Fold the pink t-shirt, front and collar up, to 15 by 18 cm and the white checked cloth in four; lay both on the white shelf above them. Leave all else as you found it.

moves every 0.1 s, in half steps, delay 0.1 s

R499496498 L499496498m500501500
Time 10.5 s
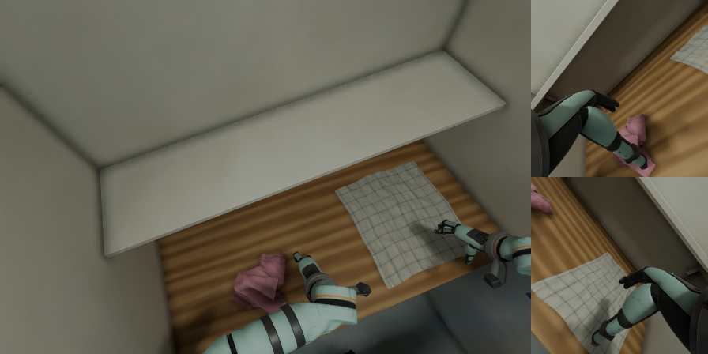C558 R602697311500600500454500589081t513490603i518589604m503590605e646607243 L507689292500600500546500411081t513510603i518411604m503411605e453634234

R490498497500498500500t500506501i500494501m500494500 L493500496t500494501i500506501m500506500
R475502494500496500500t500511501i500489501m500488500 L483506493500504500500t500489501i500511501m500512500
R452508494500494500500t500507501i500488501m500488500 L467512490500506500500t500492501i500512501m500512500
R429512493500490500500t500505500i500496500m500495500 L454518486500508500500t500495500i500504500m500505500
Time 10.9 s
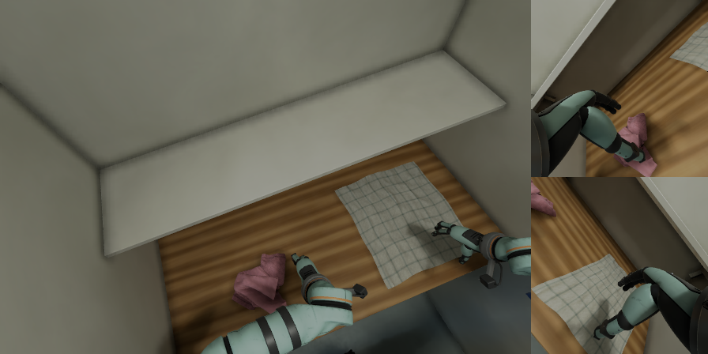C558 R596699310500600499452501588068t513498605i518578606m503579605e648611246 L503691292500600500544500410067t513501605i518422606m503421605e449636232

R419514492502486501500t500504500i500497500m500496500 L446522486500510500500t500497500
R416516493502486501500t500506501i500498500m500499500 L446524486500510500500t500490501i500505500m500503500
R416516493500488500500t501517500i500489500m500494500 L446524484500510500500t500498500i500502500m500502500
R419514492500488500500t500503500i500498500m500498500 L448522486500510500500t500492500i500505500m500503500
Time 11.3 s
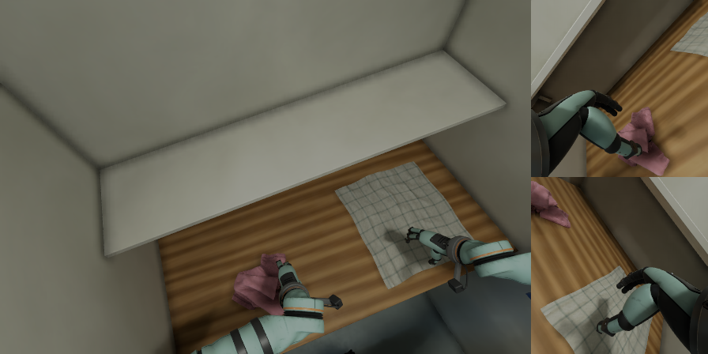C558 R578703310500600499443501582056t513506605i518573606m503575605e653633259 L491697289500600500536500407058t513495605i518425606m504424605e438641225

R419514492502486501500t500512499i500493500m500495500e485628564 L446522486500510500500t501482498i500511499m500507499
R417516491502486501500t499493500i500505500m500502500 L445524483500508500500t500502500i500499500m500499500
R413516490500486500500t500493500 L444524485500508500500i500495500m500498500
R414514493500486500500 L446520486500510500500
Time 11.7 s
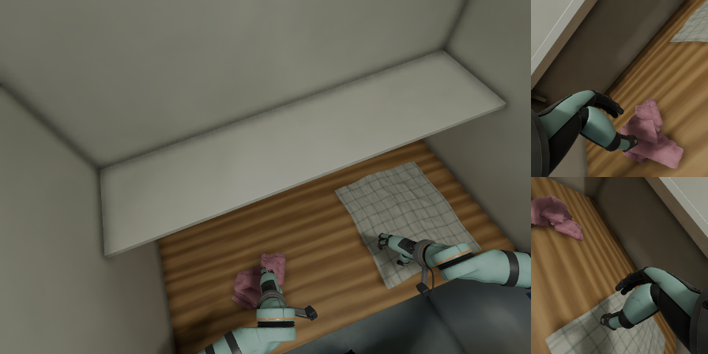C558 R560707308500600500435500576054t513507605i518573606m503574605e647658273 L479703286500600500529500404053t513492605i518427606m504425605e428647217

R417514491500488500500t500496499 L446522484500510500500m500499500
R419514492502488501500 L446522484500510500500
R419516492502486501500 L446524486500510500500
R417516491499486502500 L446524486500510500500
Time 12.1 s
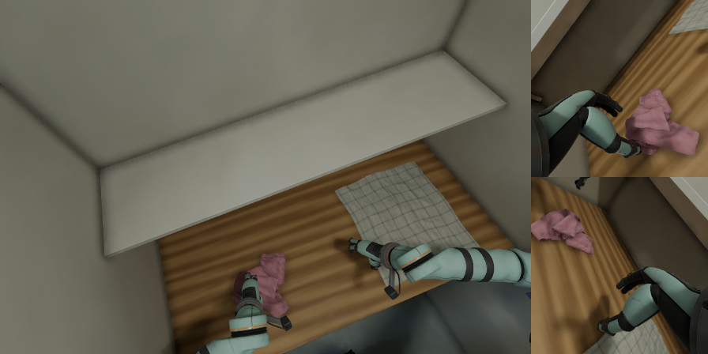C558 R541711307501600500427501569060t513503604i518575606m503575605e632672284 L467708283500600500522500402059t513496605i518425605m504425605e421652207

R416516493499486502500 L446524486500510500500
R418514494502488501500 L446524486500510500500e481508459
R421514493502488501500 L448522486500510500500e484504462
R425514492502488501500 L452520485502508501500
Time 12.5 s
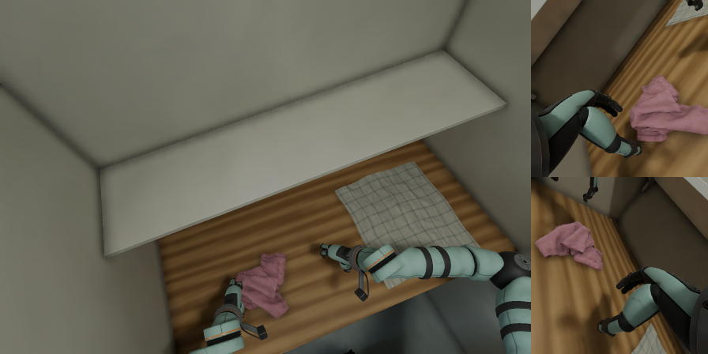C558 R520715306501600500420501560060t513503604i518575606m503576605e615679289 L454715280500600500513500401059t513496605i518425605m504425605e417654197

R440514492499490502500 L462518486502506501500
R459506496499492502500 L473510492500506500500
R480502498 L487504496
R494498498 L497500497
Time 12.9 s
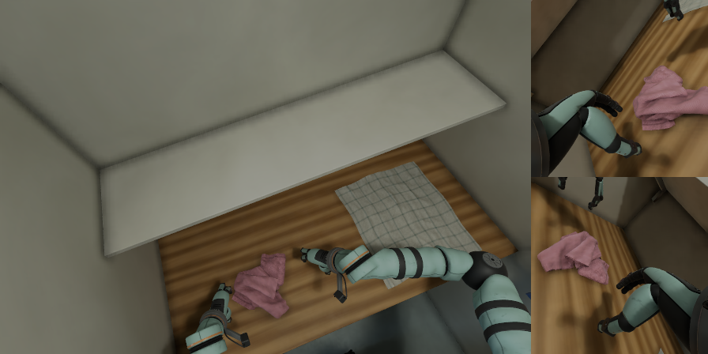C558 R512717305500600500417501556060t513503604i518575606m503576605e605682290 L448718279500600500509500400059t513496605i518425605m504425605e415655193

hold
hold
hold
hold
R502496499 L502496499
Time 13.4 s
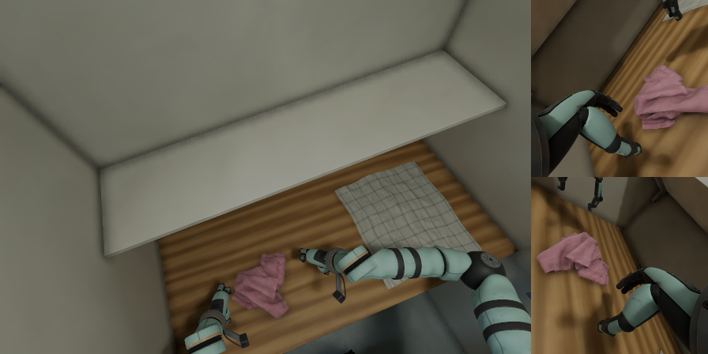C558 R512717305500600500417500556060t513503604i518575606m503576605e605682290 L448717279500600500510500400059t513496605i518425605m504425605e415655193

R502494499 L503494497
hold
L502496499
hold
Rt500502500i500501500m500499500
R497500495503498503500t500506500i500496500m500495500
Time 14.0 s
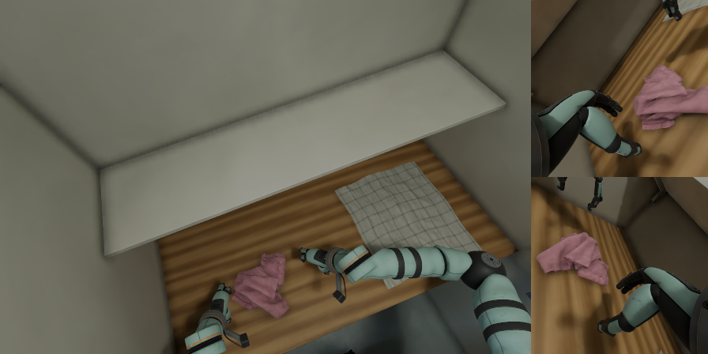C558 R512717306500600500417500556060t513503604i518575606m503575605e605682290 L449717279500600500510500400059t513496605i518425605m504425605e415655193

R489504488504496507500t500506500i500491500
R478512483507494512500t500506500m500495500
R470520476511490518500t500505500i500497499m500495500
R466522475512488522500t500505500i500499500m500498500
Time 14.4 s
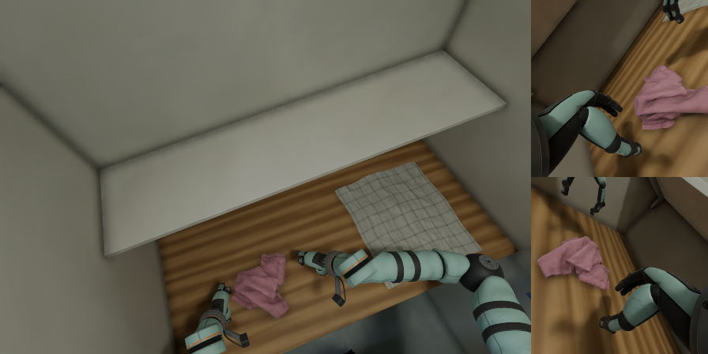C558 R508719303493600504416492553047t513510604i518567606m503570605e605688288 L449717279500600500510500400059t513496605i518425605m504425605e415655193

R466522475511488524500t501514499i500492499m500495499
R470524476513488525500t500502500i500497500m500498500
R473524479514488523500t500497500i500501500m500499500
R474524482512488522500
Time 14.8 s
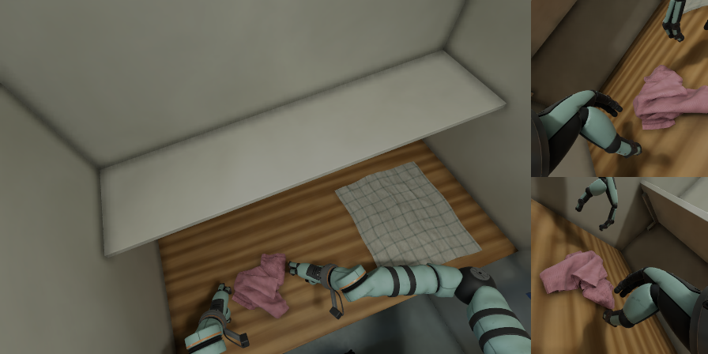C558 R500725298474596512414472543035t513517604i518563605m504566605e605698282 L449717279500600500510500400059t513496605i518425605m504425605e415655193

R476524482511488524500
R479524485511490524500
R481524488511490524500
R481524494511488526500
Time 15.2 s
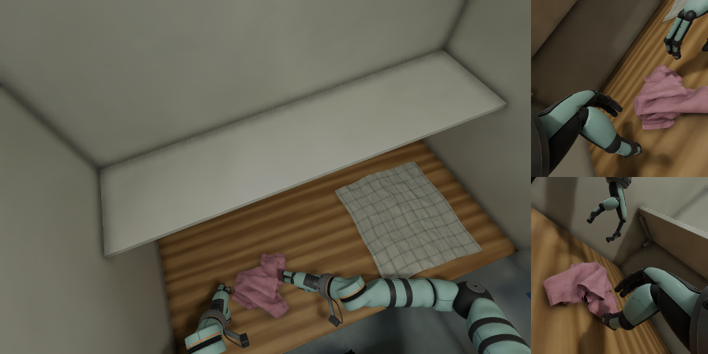C558 R494731295457589517418453533041t513513604i518566605m504566605e606707274 L449717279500600500510500400059t513496605i518425605m504425605e415655193

R482524499508488528500
R482522503507490525500
R483522507508490523500
R487516509506492521500
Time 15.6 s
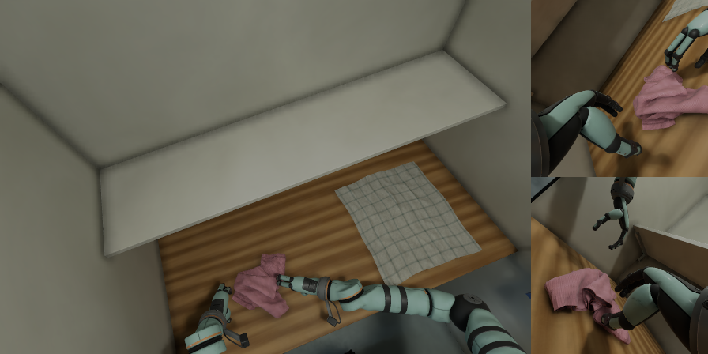C558 R489736296439577518426436522041t513512604i518566605m504566605e604712269 L449717279500600500510500400059t513496605i518425605m504425605e415655193

R493510504504494514500
R498504501502496507500
R500500500
hold
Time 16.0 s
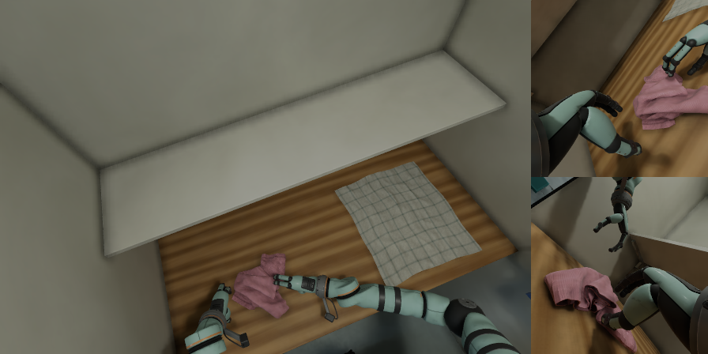C558 R487739297432571517431430517041t513512604i518566605m504566605e603713268 L449717279500600500510500400059t513496605i518425605m504425605e415655193

hold
R496496501
R489496503
R482498505
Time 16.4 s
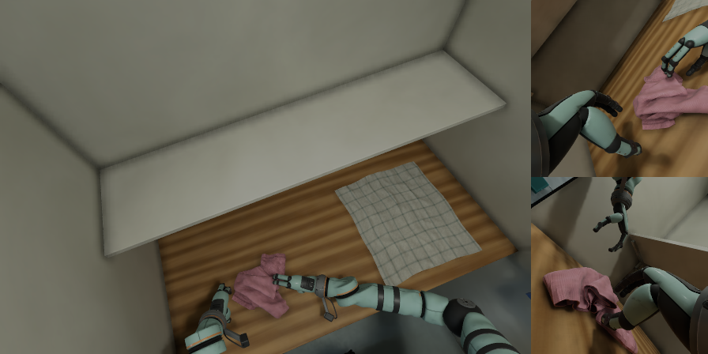C558 R485739297432571517431430517041t513512604i518566605m504566605e601713269 L449717279500600500510500400059t513496605i518425605m504425605e415655193

R475498507499502502500
R470498508
R473498506
R482496505
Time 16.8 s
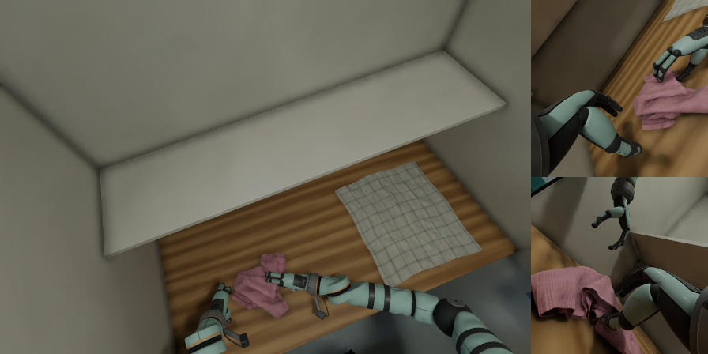C558 R479739299431571518432429518041t513512604i518566605m504566605e595713269 L449717279500600500510500400059t513496605i518425605m504425605e415655193

R489496503
hold
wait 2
Rt500505500i500495500m500495500
hold
